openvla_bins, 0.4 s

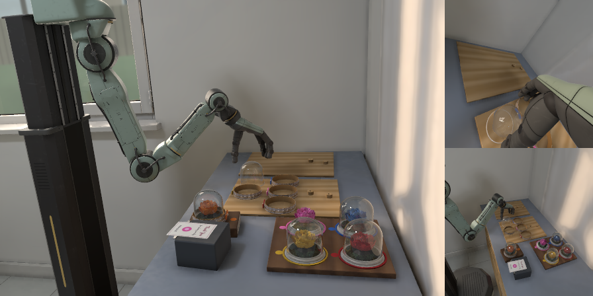R 105 30 1471, 8 96 26, 93 -17 34, 105, tips 19 -6 148, 28 118 150, 5 118 150, -16 119 146. Base. Camera 550, -8 -96 -27

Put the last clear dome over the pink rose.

129 132 129 128 128 128 233 128 128 128 128 128 128 128 128 128 128 128 128 128 128 128
